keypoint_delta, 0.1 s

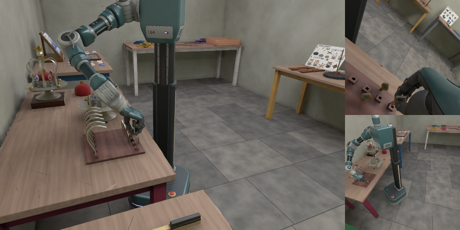R -157 479 899, -1 100 -1, 91 2 42, 0, tips 15 39 124, 24 54 126, 6 54 125, -10 42 57, -21 41 52. Base. Camera 1308, 1 40 92, 100 -3 0

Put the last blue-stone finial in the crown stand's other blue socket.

R501494500t502516494i498491497m500492496r499500499l500500500 B500500500
